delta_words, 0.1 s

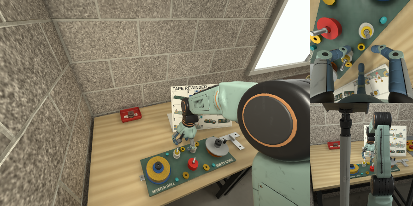R 156 558 404, 0 100 -1, -43 1 90, 57, tips 0 -37 146, 31 18 146, -32 18 146. Base. Camera 619, 0 58 81, 100 0 0

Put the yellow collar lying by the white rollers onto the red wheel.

R right 1 down 3 tipaway 0t500500500i500500500m500500500
